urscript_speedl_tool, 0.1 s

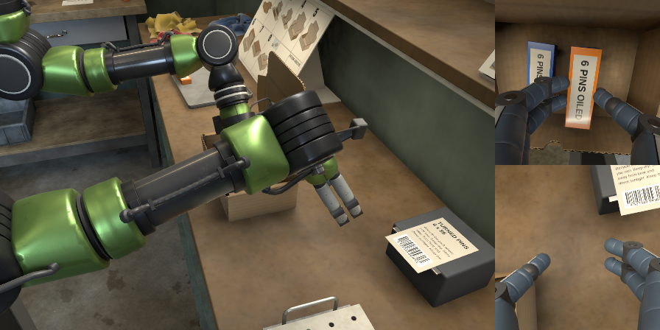R 139 431 497, 46 86 21, 28 8 -96, 60, tips 0 -39 145, 12 37 146, -12 38 146. L -7 499 660, 13 99 7, 26 4 -97, 24, tips 0 25 145, 12 -16 146, -12 -16 146. Base. Camera 554, 0 60 80, 100 0 0

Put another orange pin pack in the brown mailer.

speedl(in_tool([0.000, 0.000, 0.000, 0.00, 0.00, 0.00]), a=5) # right
rq_move(133) # right
set_thumb([0.000, 0.000, 0.000]) # right
set_index([0.000, 0.000, 0.000]) # right
set_middle([0.000, 0.000, 0.000]) # right
speedl(in_tool([0.000, 0.000, 0.000, 0.00, 0.00, 0.00]), a=5) # left
rq_move(202) # left
set_thumb([0.000, 0.070, 0.012]) # left
set_index([0.000, -0.066, 0.010]) # left
set_middle([0.000, -0.066, 0.011]) # left
set_base([0.000, 0.000, 0.00])
